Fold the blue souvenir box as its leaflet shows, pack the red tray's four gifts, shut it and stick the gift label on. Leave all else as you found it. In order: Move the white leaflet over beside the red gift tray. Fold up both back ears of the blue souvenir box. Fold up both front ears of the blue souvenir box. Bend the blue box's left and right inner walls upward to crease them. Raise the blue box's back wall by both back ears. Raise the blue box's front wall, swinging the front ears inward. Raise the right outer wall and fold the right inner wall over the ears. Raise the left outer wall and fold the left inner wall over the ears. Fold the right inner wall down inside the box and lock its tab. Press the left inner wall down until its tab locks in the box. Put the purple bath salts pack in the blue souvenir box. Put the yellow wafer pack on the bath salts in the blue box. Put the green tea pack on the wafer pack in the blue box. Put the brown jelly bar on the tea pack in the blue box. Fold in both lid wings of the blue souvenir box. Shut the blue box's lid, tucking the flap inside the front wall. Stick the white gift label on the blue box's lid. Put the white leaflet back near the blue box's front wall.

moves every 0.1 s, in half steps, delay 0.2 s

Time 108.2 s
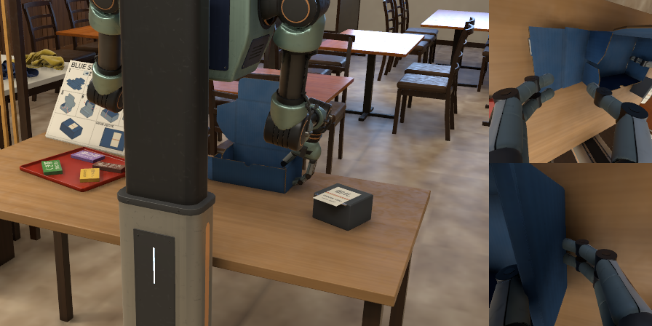C519 R544672710482597515592522467003t500475643i512496644m488495643e528607627 L453645748544587477581451469045t500532645i512469646m488469646e405599685

L433548528496500493500
R500512496 L454536520
L481514508
hold
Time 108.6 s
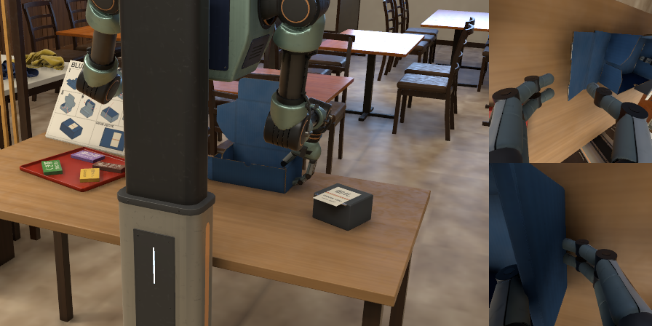C519 R544672710482597515592522467003t500475643i512496644m488496643e528607627 L441653753547584475579447470045t500532645i512469646m488469646e400595690

L503498496
L501500497
L496518500502498504500
L489544501505498509500
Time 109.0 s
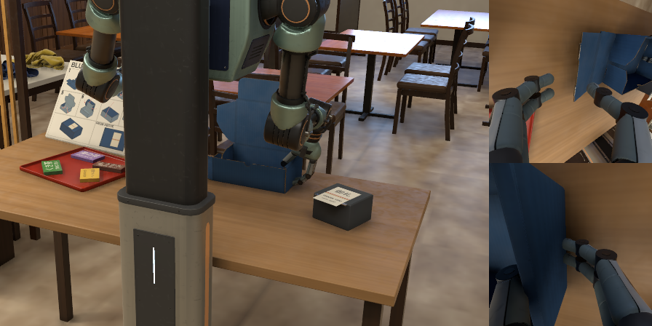C519 R544672710482597515592522467003t500475643i512496644m488495643e528607627 L441654753547585475579447470045t500532645i512469646m488469646e400595690

L491552500505500513500
L496548500505500513500
Rm500487492 L502544499505502513500
L504538498505502513500
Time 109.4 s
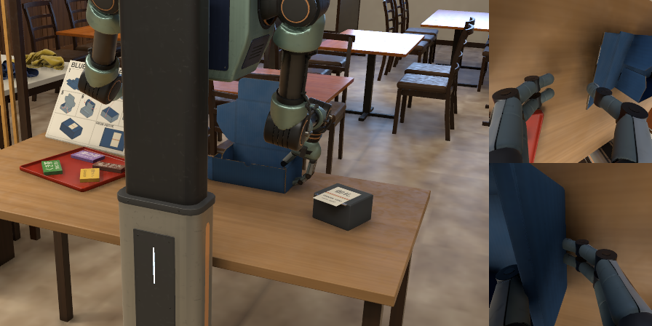C519 R544672710482597515592522467003t500475643i512496644m488495643e528607627 L438664753540589478583454469045t500532645i512469646m488469646e403596689

L512522496505500509500
L516508492
L518498491501500497500
L514492493498500492500
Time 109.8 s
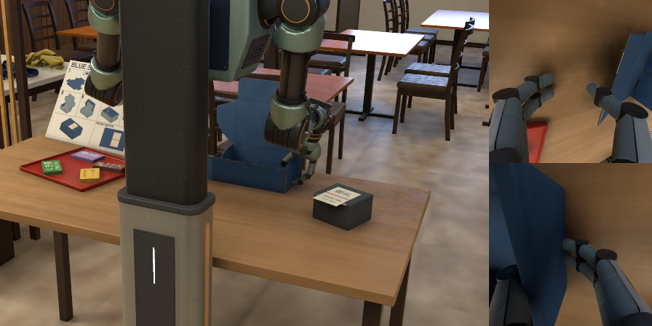C519 R544672710482597515592522467003t500475643i512496644m488496643e528607627 L440670753535592481586461467045t500532645i512469646m488469646e406598688

L513488495494498488500
L515486494492498484500
L520482492492500481500
L524480490492500481500
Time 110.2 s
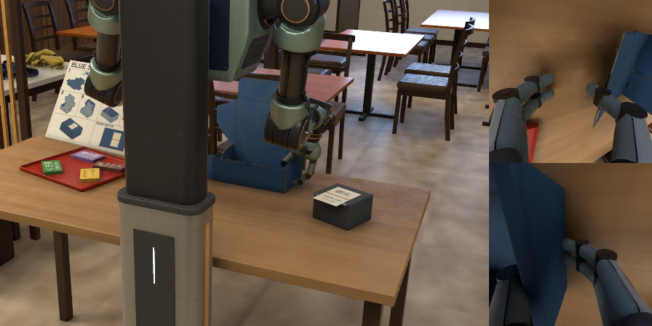C519 R544672710482597515592522467003t500475643i512496644m488496643e528607627 L443668751543588477582452469044t500531645i512469646m488469646e406597688

L531480486493498483500
L543484482495498487500t500502501
L553488477495500491500
L558488477495500496500t500503501
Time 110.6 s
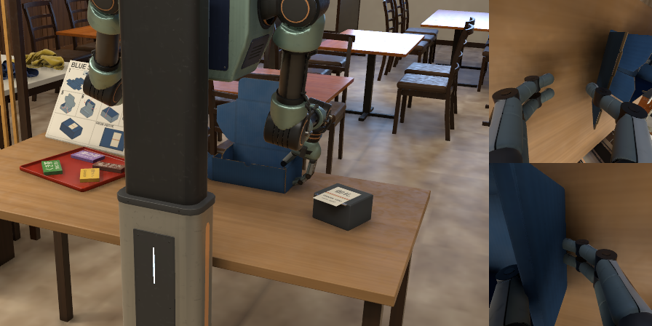C519 R544672710482597515592522467003t500475643i512496644m488496643e528607627 L449663749554580474576440473044t500530645i512469646m488469646e405598688

L554484478496500497500
R499512494499498498500 L551482478496500497500t500501500
L550480478496500497500
L548474479495500498500
